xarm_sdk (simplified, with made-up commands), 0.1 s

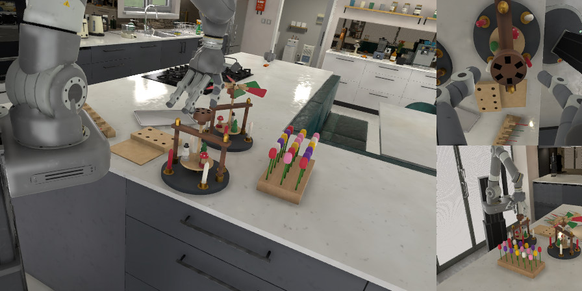R 498 79 263, -3 -1 -100, -93 -35 3, 88, tips 0 -56 176, 30 125 157, 0 55 178, -30 123 158. Base. Camera -23 -698 569, 56 71 -43, 82 -56 14
arm.set_servo_cartesian([498.3, 79.3, 263.3, 178.3, 0.1, -69.3])
arm.set_gripper_position(491)
arm.move_thumb(0.0, -56.2, 175.9)
arm.move_index(30.3, 124.5, 157.2)
arm.move_middle(0.0, 55.1, 178.4)
arm.move_ring(-30.3, 123.3, 158.3)
base.move(0.0, 0.0, 0.0)

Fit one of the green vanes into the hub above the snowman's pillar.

arm.set_servo_cartesian([492.3, 93.1, 275.6, 178.3, 0.1, -58.9])
arm.set_gripper_position(722)
arm.move_thumb(0.0, -78.3, 175.8)
arm.move_index(30.3, 125.4, 156.0)
arm.move_middle(0.0, 75.8, 178.3)
arm.move_ring(-30.3, 124.5, 157.4)
